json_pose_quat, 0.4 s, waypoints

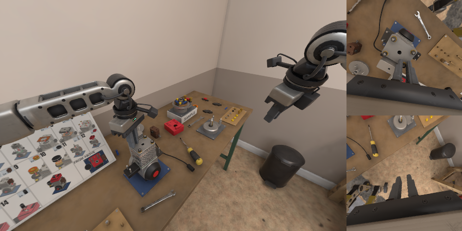R 409 -362 317, 28 -11 -95, 32 -93 20, 15. L 486 74 199, -1 0 -100, -87 49 0, 10. Base. Camera 128 -14 540, 82 -13 -55, -16 -99 0
{"right": {"position": [0.409, -0.362, 0.317], "rotation": [0.079, 0.973, 0.174, 0.130], "gripper": 0.015}, "left": {"position": [0.486, 0.074, 0.199], "rotation": [0.004, 0.504, -0.864, 0.000], "gripper": 0.010}, "base": [0.000, 0.000, 0.000]}

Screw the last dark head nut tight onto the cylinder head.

{"right": {"position": [0.410, -0.362, 0.317], "rotation": [0.077, 0.974, 0.173, 0.127]}, "left": {"position": [0.483, 0.077, 0.199], "rotation": [0.004, 0.107, -0.994, -0.001], "gripper": 0.000}, "base": [0.000, 0.000, -0.001]}
